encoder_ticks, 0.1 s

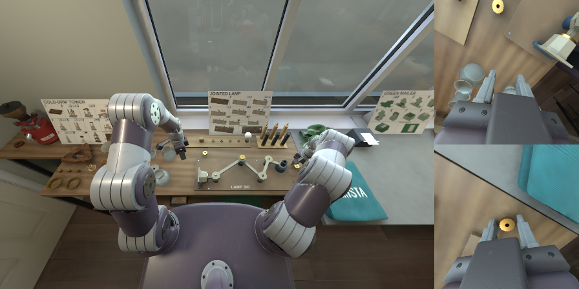R joints 40 57 31 56 0 35 10, 430 -497 15, 0 0 -100, -76 -64 0, 43. L joints 0 22 33 95 0 30 -69, 436 189 150, -1 0 -100, -93 -36 1, 44. Torso joints 789. Base. Head 0 54. Camera 16 -2 825, 58 0 -81, 0 -100 0
2501,2694,2406,2686,2048,2451,2163,43,2050,2302,2421,3127,2050,2395,1258,44,789,0,0,2048,2047,2666

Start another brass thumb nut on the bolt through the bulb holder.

2502,2695,2404,2685,2048,2454,2162,11,2050,2302,2421,3127,2050,2395,1258,44,789,0,0,2048,2047,2665
